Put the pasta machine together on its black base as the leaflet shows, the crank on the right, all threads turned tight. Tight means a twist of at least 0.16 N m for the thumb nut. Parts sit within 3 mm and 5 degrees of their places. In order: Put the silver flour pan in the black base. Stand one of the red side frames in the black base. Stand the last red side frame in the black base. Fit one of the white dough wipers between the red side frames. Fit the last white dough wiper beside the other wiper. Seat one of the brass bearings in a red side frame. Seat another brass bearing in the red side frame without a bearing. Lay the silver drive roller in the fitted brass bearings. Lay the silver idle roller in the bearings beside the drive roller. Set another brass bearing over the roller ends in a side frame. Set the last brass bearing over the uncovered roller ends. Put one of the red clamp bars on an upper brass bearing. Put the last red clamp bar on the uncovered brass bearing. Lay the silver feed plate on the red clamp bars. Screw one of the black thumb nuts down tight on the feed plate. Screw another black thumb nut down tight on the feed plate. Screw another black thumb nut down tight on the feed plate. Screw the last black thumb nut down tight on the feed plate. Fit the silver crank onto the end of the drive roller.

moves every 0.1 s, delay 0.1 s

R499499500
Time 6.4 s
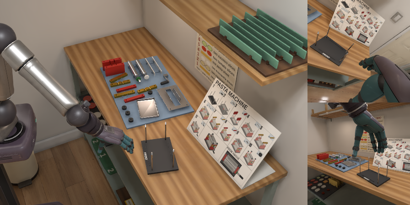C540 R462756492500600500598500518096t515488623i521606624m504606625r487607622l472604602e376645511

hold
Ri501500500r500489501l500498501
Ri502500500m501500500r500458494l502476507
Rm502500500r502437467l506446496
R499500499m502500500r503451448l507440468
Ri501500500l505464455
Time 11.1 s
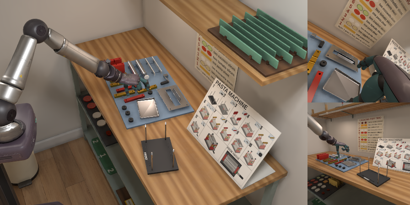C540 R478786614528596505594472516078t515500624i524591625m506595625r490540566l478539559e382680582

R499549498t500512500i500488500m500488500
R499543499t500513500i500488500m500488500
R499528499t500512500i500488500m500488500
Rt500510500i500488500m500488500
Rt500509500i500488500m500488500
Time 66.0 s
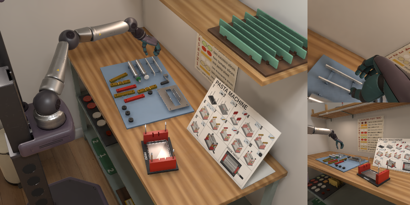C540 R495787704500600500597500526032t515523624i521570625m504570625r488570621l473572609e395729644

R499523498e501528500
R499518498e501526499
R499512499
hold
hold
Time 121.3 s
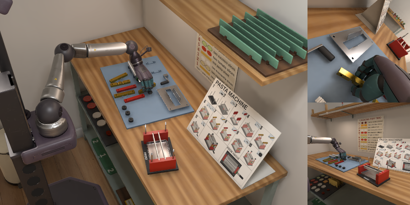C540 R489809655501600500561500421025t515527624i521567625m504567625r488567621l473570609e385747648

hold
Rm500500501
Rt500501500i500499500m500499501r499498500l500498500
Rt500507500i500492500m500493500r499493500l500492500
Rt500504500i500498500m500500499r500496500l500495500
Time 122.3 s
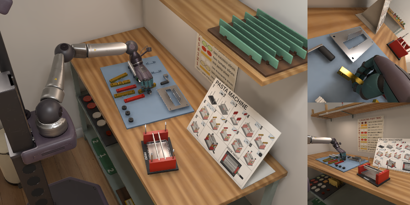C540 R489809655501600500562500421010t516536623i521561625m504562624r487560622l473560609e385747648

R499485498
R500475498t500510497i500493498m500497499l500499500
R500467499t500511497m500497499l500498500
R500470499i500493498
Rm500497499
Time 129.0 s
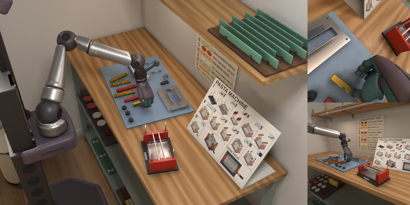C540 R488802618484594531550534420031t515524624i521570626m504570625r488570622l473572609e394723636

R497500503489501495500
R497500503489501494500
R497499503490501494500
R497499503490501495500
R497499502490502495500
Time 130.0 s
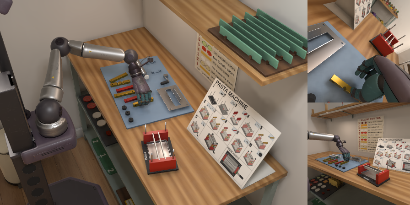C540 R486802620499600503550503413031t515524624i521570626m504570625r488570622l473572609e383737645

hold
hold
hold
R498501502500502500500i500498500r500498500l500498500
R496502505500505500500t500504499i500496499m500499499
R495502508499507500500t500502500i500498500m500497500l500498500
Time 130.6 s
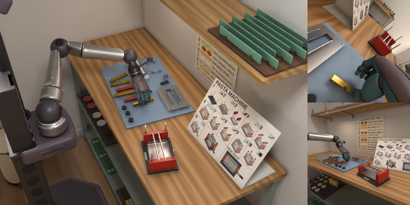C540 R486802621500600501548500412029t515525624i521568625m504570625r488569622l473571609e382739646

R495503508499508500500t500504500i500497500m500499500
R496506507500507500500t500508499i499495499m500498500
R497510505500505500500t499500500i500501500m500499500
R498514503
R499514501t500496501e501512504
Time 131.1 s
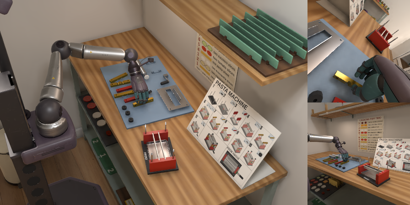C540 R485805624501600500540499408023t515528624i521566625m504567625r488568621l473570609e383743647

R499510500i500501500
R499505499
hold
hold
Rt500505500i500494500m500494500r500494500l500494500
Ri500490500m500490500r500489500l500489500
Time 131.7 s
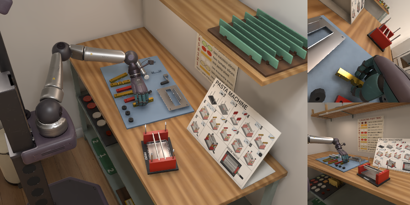C540 R484808624501600500540499408025t515527625i521567625m504567625r488568622l473570609e382745648

Rt500505500i500495500m500495500r500495500l500495500
Rt500505500i500495500m500495500r500495500l500495500
Rt500505500m500501500
Rt500503499i500498499m500499499r500494500l500494500
Rt501508497i500496498m500498499r500498499
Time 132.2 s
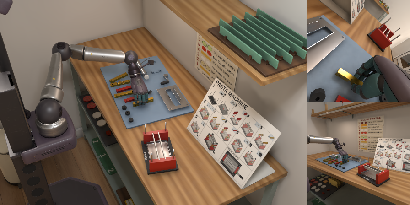C540 R484808624500600500540499408012t515533625i521559626m504560625r487558622l472559610e382745648

Rt501513495i499493497m500496498r500497499
R500500499501501500500t501514495m500497499
R500499498502500501500t501514496i499492498m500497499r500498499
R500499497504500502500l500499500
R500498496508500503500t500513496i500492497
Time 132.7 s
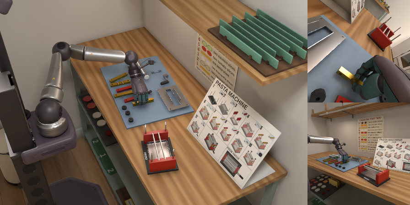C540 R484808625500600501540501408009t516534624i521559626m504558625r487557621l472556610e383744647

R501498494513500504500m500497499
R502498493518500506500
R502499491521500507500
R502499491523500508500
R502499491523500508500
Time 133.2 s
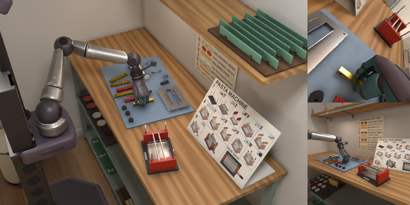C540 R485808623491596525538526411009t516534624i521559625m504558625r487557621l473555610e390732641

R502500491522500507500
R502500492521500506500e526474476
R501500493518500506500e523480479
R501500494515500505500e520485483
R501499495510500503500
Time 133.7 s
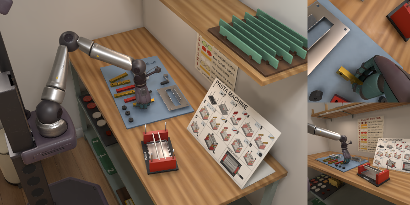C540 R485808621482584551534554423009t516534624i521559625m504558625r487557621l473555610e400721632

hold
hold
hold
R500500498503500501500t499510497i500494498r500499500
R500501497505500502500t500503499i500498499m500499499
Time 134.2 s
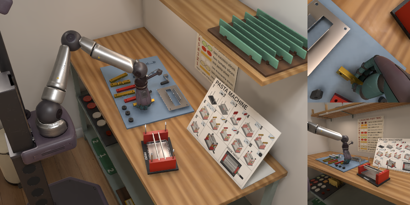C540 R486808621481581555534558426009t516534624i521559625m504558625r487557621l473555610e402719630

R500501496507500503500t500499500i500501500m500501500r500501500l500501500
R500500495507500502500t500497500i500503500m500504500r500503500l500504500
R500500495t500498500i500503500r500504500
R501501495
R501501494m500505502
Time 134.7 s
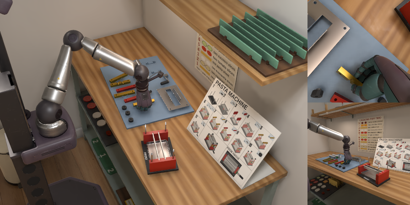C540 R486808620479576561532564430015t516530624i521562625m504558623r487561622l473559610e406717627

R501501493m500506502
R502501491m500507503
R502501490m499508503
R503501489m499509503
R502501490m499510503
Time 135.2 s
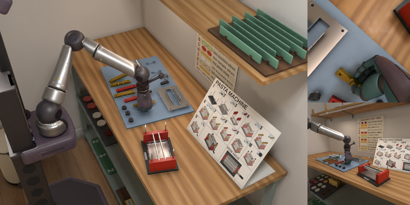C540 R487808618479576561532564431015t516530624i521563625m504558624r487561622l473559610e407717626

R502501490
R501501491m500511503
hold
Rm500511503
Rm499512503
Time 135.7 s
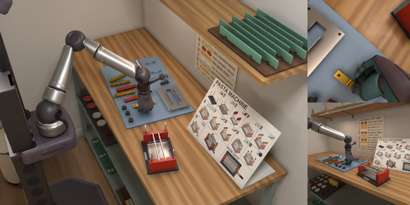C540 R488808615479576561532564430016t516530624i521563625m504560624r487561622l473559610e408717625

hold
Rm499513503
hold
R500498498499500500500t500493500i500507500m500521502r500509500l500511500
R499490498498500500500t499493500m500523502
R499487500496501499500m500524502
R498489502493502498500m500518501l500505500e485504510
R498493503491502497500m500508500e483509515
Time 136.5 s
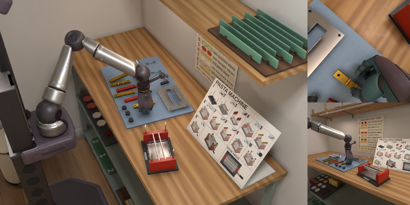C540 R488805615480578559532562428036t515524624i521569625m504581626r487570622l473570610e406716626

R498495504489502496500m500495500
R498496503489502496500m500487500
R498497504488503496500m500487499
R497498503488503496500m500492499
R498498504488503497500m500496500
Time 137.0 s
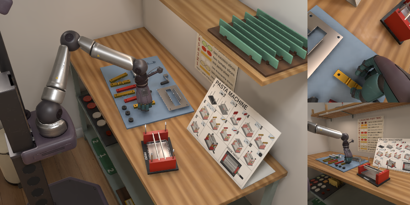C540 R487803616486588546532548419033t515523624i521570625m504572625r487570622l472572610e399721633

R498498503489502497500
R498497504489502497500m500499500
R498497504489502497500
R498498504488503497500
R498498503489503497500
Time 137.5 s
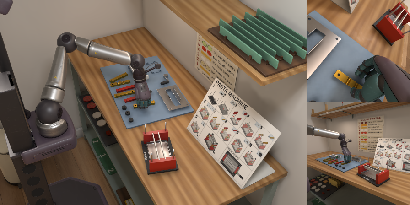C540 R487803618492595532531533411031t515523624i521570625m504570625r487570622l472572610e393728639

R498498503489503497500
R498498504489502497500
R498498504488502497500
R498499504488502497500
R498498504488503497500
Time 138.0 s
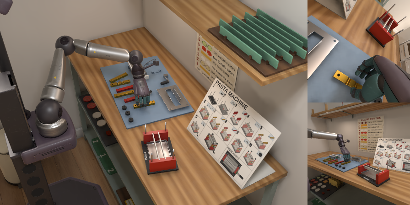C540 R486802619497599516529516406031t515523624i521570625m504570625r487570622l472572610e389736643

R498498503489503498500
R498498503490503498500
R498499502492502498500
R499499501495501499500
Re499508503
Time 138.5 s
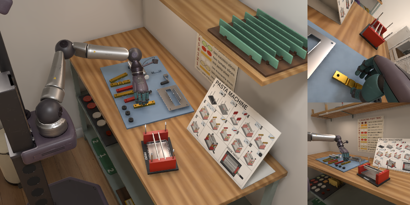C540 R486802620501600501526501403031t515523624i521570625m504570625r487570622l472572610e387742646

R500499499
hold
hold
R499507499
R499515498
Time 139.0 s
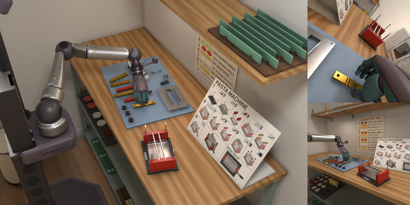C540 R486802621501600500525500403031t515523624i521570625m504570625r487570622l472572610e387744647

R499521498
R500521498
R500515499
hold
hold
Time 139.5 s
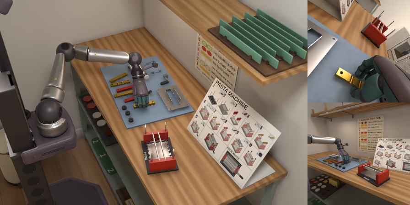C540 R486809620500600500525500403031t515523624i521570625m504570625r487570622l472572610e388746648

hold
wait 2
Rt500510500i500490500m500495500r500495500l500490500
hold
Rt500506500i500495500m500495500r500495500l500494499
Rt500504500m500495500r500495500l500498499
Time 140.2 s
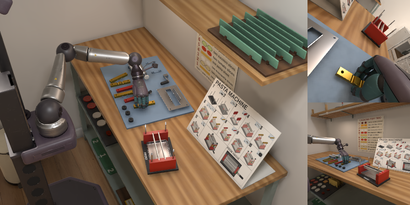C540 R486809621500600500525500403019t515530625i521562626m504565625r487566622l472563610e388746648

Rt500502499i500498499m500500499r500492500l500496500
Rt501507498i499495499m500500499r501496500
Rt501513496i499492498m500499499
Rt501517495i499492497m500497499r501497499
R499495498t501515495
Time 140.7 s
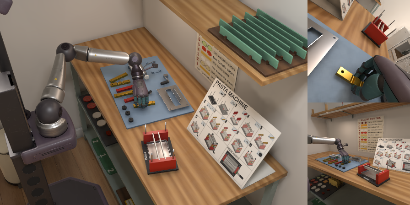C540 R486810621500600500526500403016t515531624i521561625m504563624r488561622l472559609e388746648

R499487498
R500477498t501514496i500491498
R500470499
R500471499
hold
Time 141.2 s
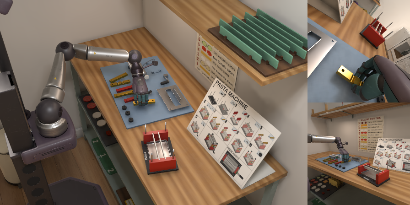C540 R486803620500600500525500403015t516532624i521562626m504562624r488561622l472559609e387743647

R499490499
hold
hold
Rt499513496r500497499
R500498497
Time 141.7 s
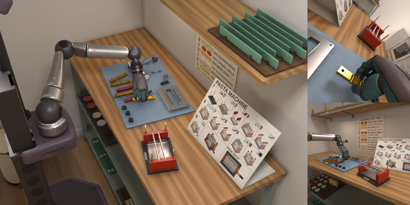C540 R486800621500600500525500403015t516532624i521562626m504562624r488561622l472559609e387741646

R502493490e502500500
R504486481
R506476468
R508469457
R510464449500500499500
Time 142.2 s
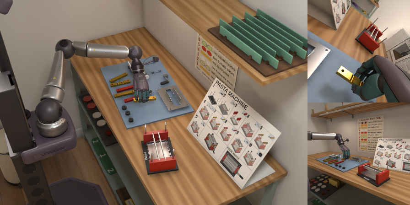C540 R488794612500600500526500403015t516532624i521562626m504562624r487561622l472559609e389738645

R511463445499501499500
R512464443e518481487
R512466441499501499500
R512469439
R512473437499501498500
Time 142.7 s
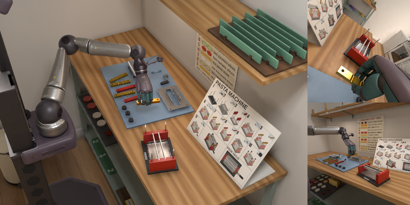C540 R493780589501600499525499403015t516532624i521562626m504562624r487561622l472559609e397729639

R513479436
R513485436498501498500
R513492436t498513497e531491481
R512499440e531495483
R509508452499501499500e526499487
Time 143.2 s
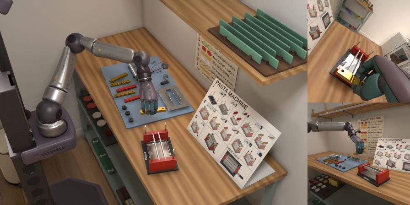C540 R499774564503600497524497403016t515531625i521562626m504562624r487561622l472559609e409723631

R506513468e519502492
R502512483
Rt499512496i500492497m500499500
Rt499511496
hold
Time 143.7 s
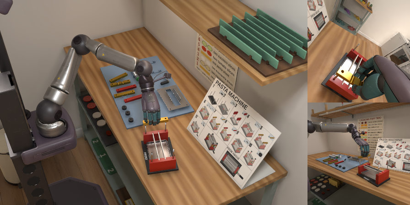C540 R501778555504600497523496403016t514531625i521561626m504562624r487561622l472559609e413724629

Rt499513496
Rt500514496
R500499499
R500499499501501500500r500496498
R500500498
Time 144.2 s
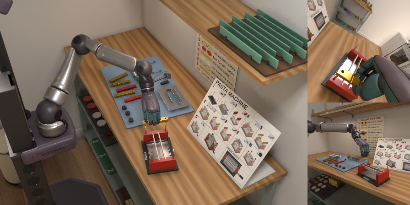C540 R501778555504600497523496403016t514531624i521561625m504562624r487561622l472559609e413724629

R500500498502502501500
R500501498502502501500r500498499
R500500498502502501500
R500501498502502501500
R500501499502502501500
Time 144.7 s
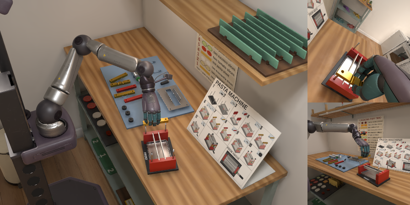C540 R501779555502600499520499402016t514531624i521561625m504562624r487561622l472559609e415724628

R500502499
R499504499
R500506498
R500509498
R501510497
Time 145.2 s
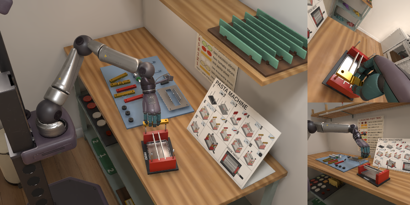C540 R501781555502600500519500402016t514531624i521561625m504562624r487561622l472559609e416724627

R501509498
R500506499
R497504501
R496503501
R498503500
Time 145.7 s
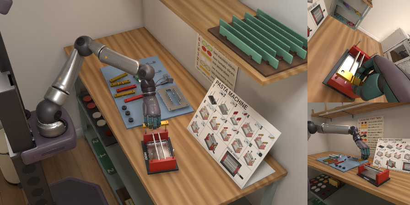C540 R501784555502600500519500402016t514531624i521562625m504562625r487561622l472559609e416725628

R500502498
hold
hold
hold
R500508499501500499500
R499517499501500498500
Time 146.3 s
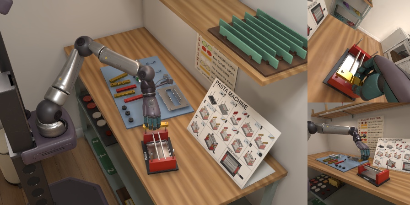C540 R501785555502600500519500402016t514531624i521562625m504563625r487561622l472559609e417725628

R499525499
R499526499
R500518499
hold
hold
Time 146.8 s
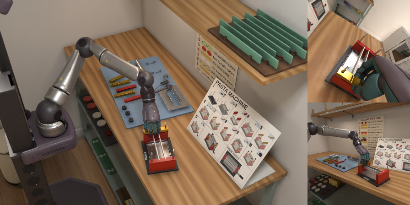C540 R501794555503600501519500402016t514531624i521562625m504563625r487561622l472559609e418728629

hold
R499500499
hold
Rt501507498i500496499r500499499
Rt499500500i500499500m500500501r500500501
Rt500498500i500502500m500502500r500502500l500502500
Rt500496500i500504500m500505500r500504500l500505500
Rt500493500i500508500m500507500r500508499l500508500
Ri500506500m500505500l500509500
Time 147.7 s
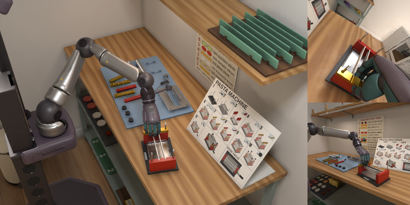C540 R501794555503600501519500402026t514526625i521567626m504567625r487566621l472564609e418728629

Rt501497500r501504500l500508500
hold
hold
R500499499
R500495499
R500489499
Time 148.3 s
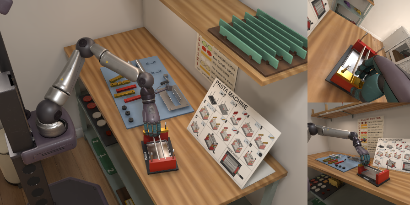C540 R501794555503600501519500402031t515523625i521570626m504570625r488570621l472572609e418728629

R499476499
R499460500e492488496
R494452510500499500500e484486499
R488454526e473489506
R480466543500498501500e463494514
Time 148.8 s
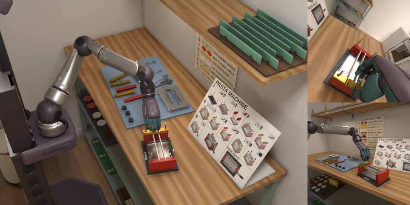C540 R500781557504600501519500402031t515523625i521570626m504570625r488570621l472572609e413723629

R475480555
R472491561500498501500
R471497564500498501500
R471499564
R471499564500498501500
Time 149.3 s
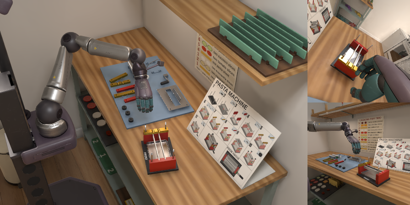C540 R491774577503600501522500402031t515523625i521570626m504570625r488570621l472572609e398724635

R471499564500498501500e458513514
R471499564e460513512
R471499564500498501500e463514510
R471500564501498501500e466512508
R471501564501498501500
